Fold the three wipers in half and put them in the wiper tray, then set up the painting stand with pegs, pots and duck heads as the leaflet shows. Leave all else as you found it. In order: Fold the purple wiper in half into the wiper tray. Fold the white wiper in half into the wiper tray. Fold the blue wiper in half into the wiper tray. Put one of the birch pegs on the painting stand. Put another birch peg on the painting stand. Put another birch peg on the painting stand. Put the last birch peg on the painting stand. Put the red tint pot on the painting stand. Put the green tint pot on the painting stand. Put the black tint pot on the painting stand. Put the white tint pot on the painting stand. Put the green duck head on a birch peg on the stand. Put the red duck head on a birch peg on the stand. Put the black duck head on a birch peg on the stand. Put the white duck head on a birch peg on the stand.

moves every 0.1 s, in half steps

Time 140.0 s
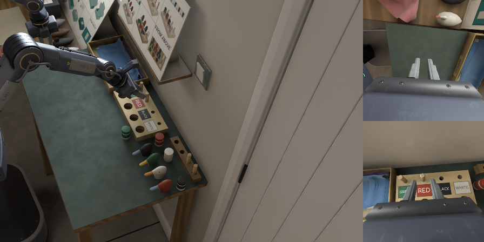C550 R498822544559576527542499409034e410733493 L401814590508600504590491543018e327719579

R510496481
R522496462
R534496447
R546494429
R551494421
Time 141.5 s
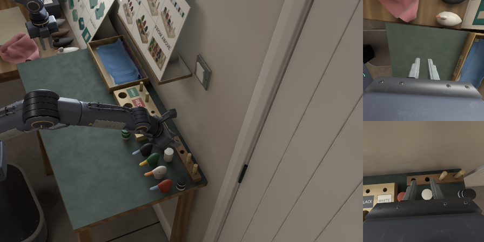C550 R532821486559576527542499409034e430742448 L401814589508600504590491543018e327719579

R538506426
R536510442
R530516465
R528522485
R522526500
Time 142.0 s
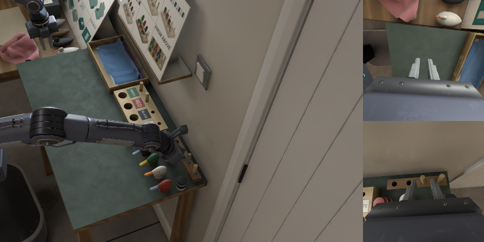C550 R541826475559576527542500409034e435751441 L401814589508600504590491543018e327719579

R519526506
R515522508
R513516509500500500500
R509510507
R504506504
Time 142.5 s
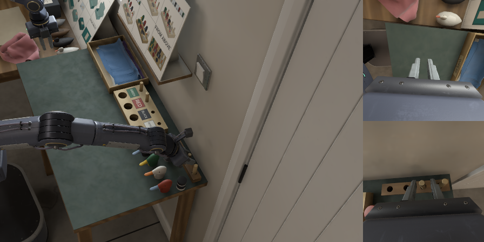C550 R545831477558576527542500409034e439758444 L401814589508600504590491543018e327719579

hold
hold
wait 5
R498496500500500500466
hold
hold
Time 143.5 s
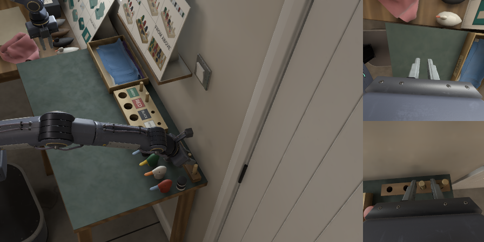C550 R546831477558577527542500409034e440758444 L401814589508600504590491543018e327719579

hold
hold
hold
hold
hold
R496494500
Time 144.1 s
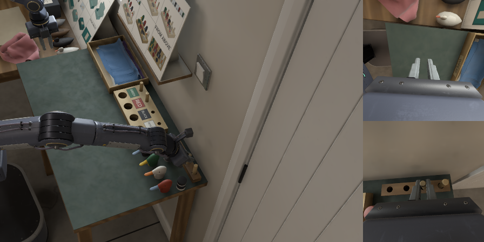C550 R545831477558577527542500409012e440758444 L401814589508600504590491543018e327719579

R496490500
R498482500
R498478502
R498470502
R495468506
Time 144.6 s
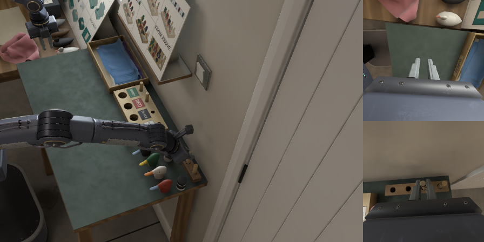C550 R545826477558577527542500409012e439756444 L401814589508600504590491543018e327719579

R488470519
R478478536
R470484555
R462488570
R457492578
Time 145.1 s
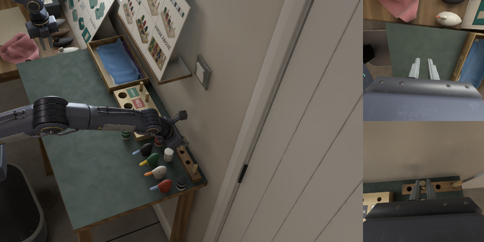C550 R539822490558576527542500409012e435749450 L401814589508600504590491543018e327719579

R455492580
R455494578
R455494578
R458494574
R458496570
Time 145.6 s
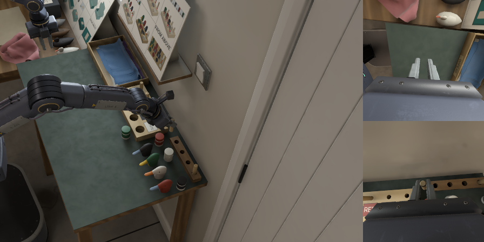C550 R528821510558576527542500409012e430742462 L401814589508600504590491543018e327719579

R459496564
R460496558
R458496556
R460496556
R460498552
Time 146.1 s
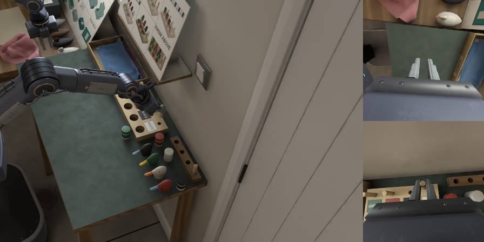C550 R518820525558576527542500409012e425738474 L401814589508600504590491543018e327719579

R462498552
R467500543
R476504532
R484510516
R493512507
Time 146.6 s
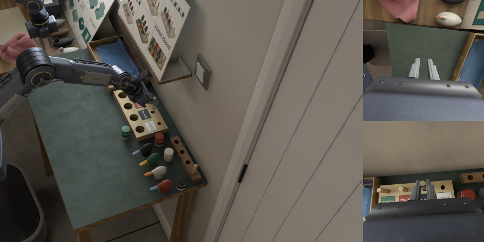C550 R512822534558577527542500409012e420736482 L401814589508600504590491543018e327719579

R498512500
R498512500
R498508498
R498504498
hold
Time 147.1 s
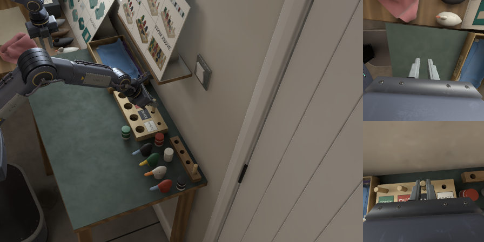C550 R511825534558577527542500409012e421737483 L401814589508600504590491543018e327719579

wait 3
R500500500
R500502500
R498504500
R498504498
R498504498
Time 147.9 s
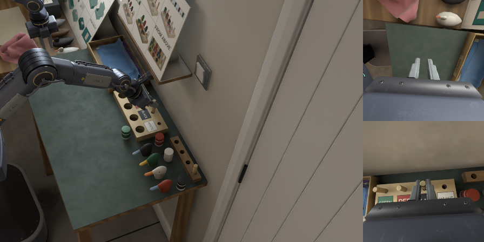C550 R512826534558577527542500409012e421738483 L401814589508600504590491543018e327719579

R498504498
R498506500
R498508500
R498512500
R498518500
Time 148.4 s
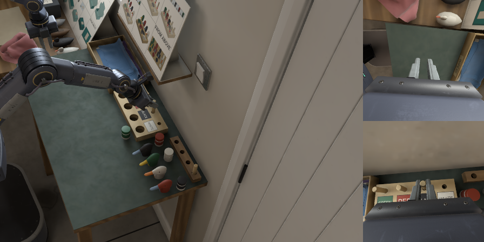C550 R511826534559576527542500409012e421738483 L401814589508600504590491543018e327719579

R500522500
R500500500500500500500
hold
hold
hold
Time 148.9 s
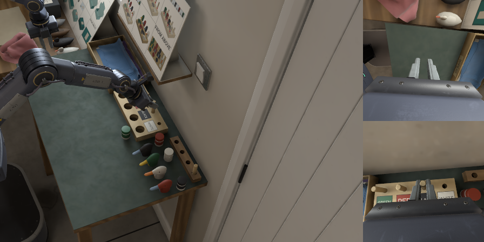C550 R511827534558577527542500409012e421738483 L401814590508600504590491543018e327719579

hold
hold
R500494500502500500500
hold
hold
R498498498
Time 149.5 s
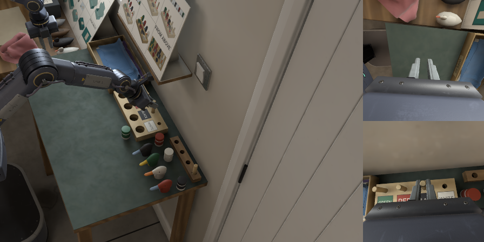C550 R511826534558577527542500409012e422738483 L401814589508600504590491543018e327719579

R498502498
R498504498
R498506500
R498508500
R498508500
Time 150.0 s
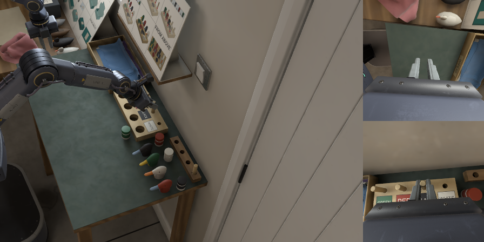C550 R511828534558576527542500409012e422739483 L401814589508600504590491543018e327719579

R500508498
R500508498
R498508498
R498506500
R498504500
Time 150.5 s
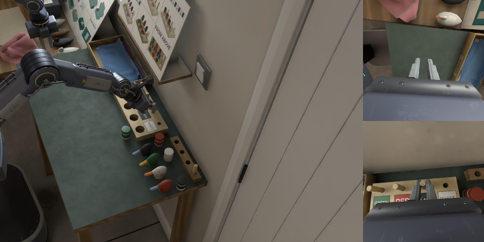C550 R511830534558577527542500409012e422740484 L401814589508600504590491543018e327719579

R498504500
hold
hold
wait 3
R500500498
hold
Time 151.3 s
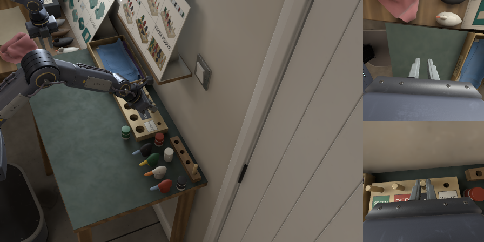C550 R511831534558576528542501409012e423740484 L401814589508600504590491543018e327719579

hold
R500502498498500500522
hold
hold
hold
R498496500
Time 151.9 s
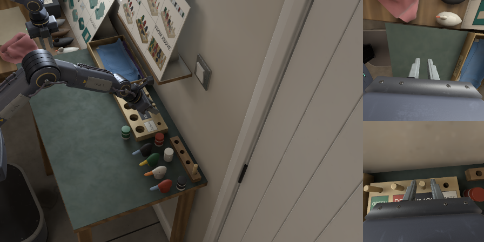C550 R512831534558577527542500409034e423740485 L401814589508600504590491543018e327719579

hold
hold
R494492497
R489484495
R483476492
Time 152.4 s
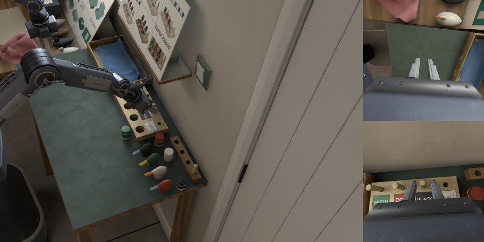C550 R511830533558577527542500409034e422739484 L401814589508600504590491543018e327719579

R479470490
R477466489
R479466490
R481474492
R487484493
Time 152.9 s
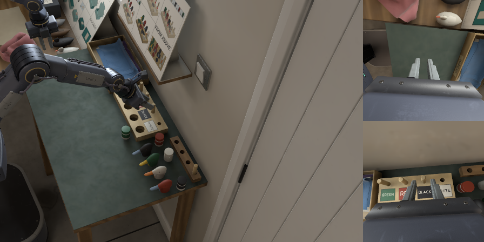C550 R506822531558577527542500409034e416733481 L401814589508600504590491543018e327719579

R492492495
hold
hold
R500498498
R505498490
R512498479
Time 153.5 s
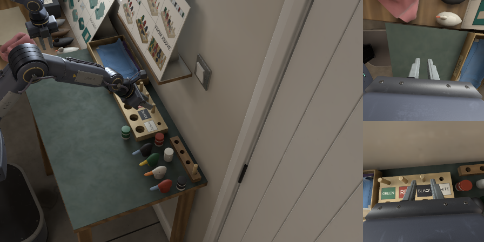C550 R505821530558577527542500409034e416732480 L401814589508600504590491543018e327719579

R525498458
R539496440
R551496423
R553496415502500500500
R556496410
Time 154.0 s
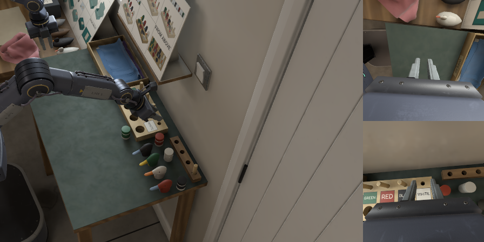C550 R516821514558577527542500409034e423734467 L401814589508600504590491543018e327719579

R556496408
R556498408
R553500405
R549500405
R546500406
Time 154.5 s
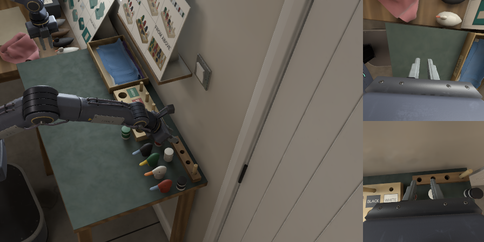C550 R530821490558577527542501409034e430742449 L401814589508600504590491543018e327719579

R544500406
R542502408
R542504412
R538508426
R536516448
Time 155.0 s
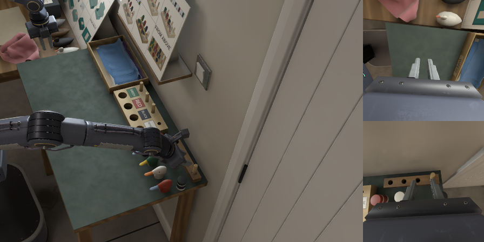C550 R542823467558577528542501409034e435752437 L401814589508600504590491543018e327719579

R531522473
R526526497
R523526507
R519524510
R513520509
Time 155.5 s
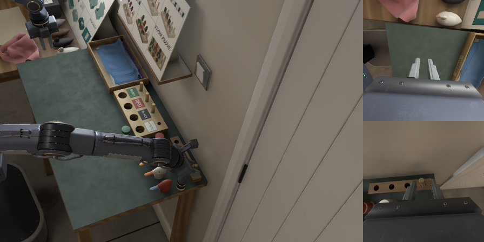C550 R549829465558577528542501409034e440763438 L401814589508600504590491543018e327719579

R509512507
R506504503
hold
R498498500
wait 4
R496496502
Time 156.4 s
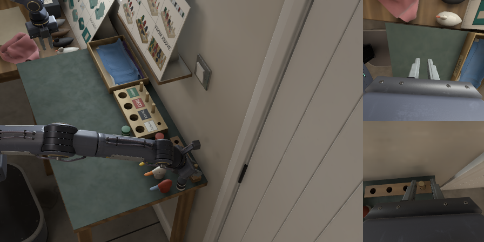C550 R551832466558577528542501409034e442766440 L401814589508600504590491543018e327719579

hold
hold
hold
R498498500500500498466
hold
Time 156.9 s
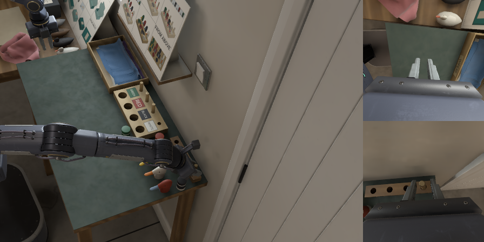C550 R551832466558576528542500409032e442765439 L401814589508600504590491543018e327719579

hold
hold
hold
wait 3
R498494502
R498490502
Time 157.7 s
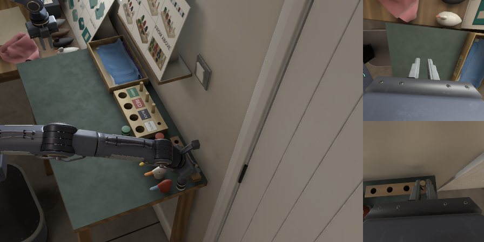C550 R551831466559576528542500409012e441765439 L401814589508600504590491543018e327719579

R498482500
R496474500
R496470502500500502500
R493468507498500502500
R487472523
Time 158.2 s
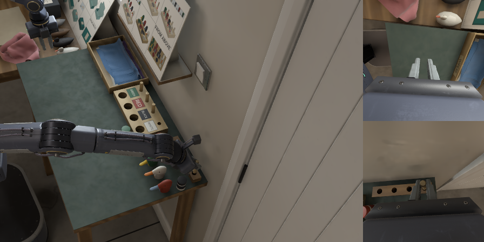C550 R550825467558577527542500409012e441762440 L401814589508600504590491543018e327719579

R478478540
R467484559
R462488572
R457492580
R457494580
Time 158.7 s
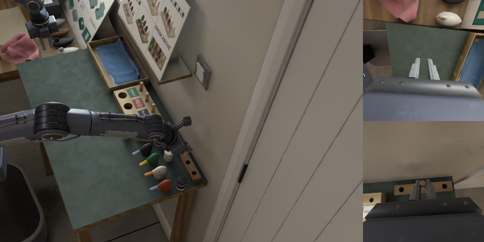C550 R542822484558577527542500409012e437752446 L401814589508600504590491543018e327719579

R455494582
R455494582
R455494580
R455494580
R456494576
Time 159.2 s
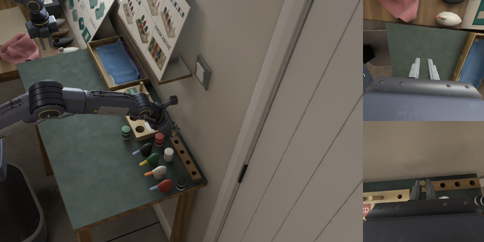C550 R531821505558577527542500409012e432744458 L401814589508600504590491543018e327719579

R454496569
R451496559
R452496549
R457498540
R467504529
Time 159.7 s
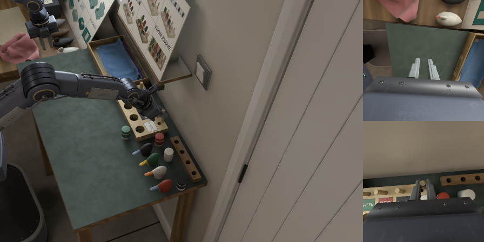C550 R519821518558577527542500409012e426738469 L401814589508600504590491543018e327719579

R480510516
R491514505
R496514502
R498512500
R498506500
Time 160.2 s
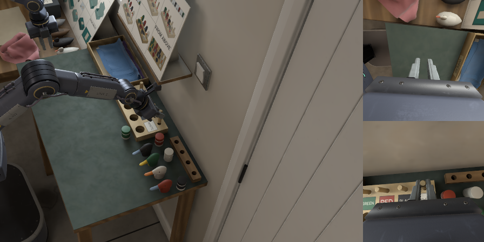C550 R518824520558577527542500409012e425738472 L401814589508600504590491543018e327719579

R498504498
hold
hold
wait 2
R498500500
R498502500
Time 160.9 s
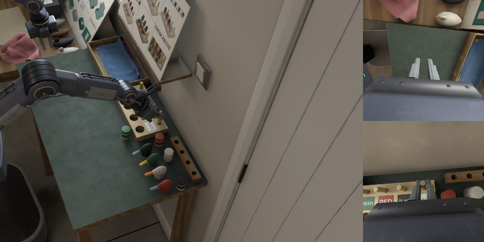C550 R518825520558577527542500409012e425738472 L401814589508600504590491543018e327719579

R498504500
R498504500
R498504498
R498504498
R498504500
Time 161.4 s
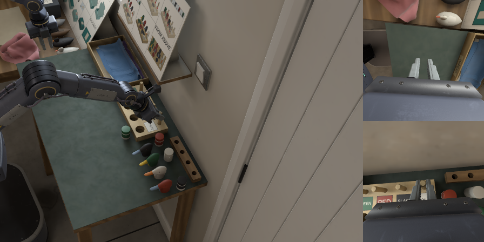C550 R518827520558577527542500409012e426739472 L401814589508600504590491543018e327719579

R498504500
R500506500
R500508500
R498510500
R498508498
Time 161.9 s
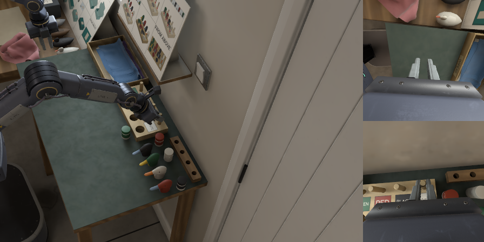C550 R518829520558577527542500409012e427740473 L401814589508600504590491543018e327719579

R498508498
R498508500
R498508500
R498506500
R498504498
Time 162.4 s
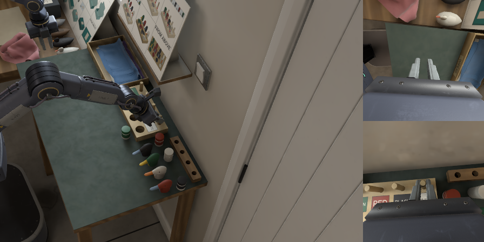C550 R518831520558577527542500409012e427741473 L401814589508600504590491543018e327719579

R498502498
hold
hold
hold
R498500500500500500522
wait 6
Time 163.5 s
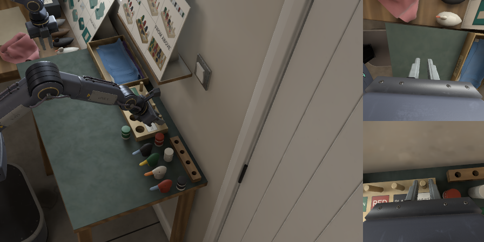C550 R518832520558577527542500409032e427741473 L401814589508600504590491543018e327719579

hold
R498496498
R494492497
R490486495
R485476492
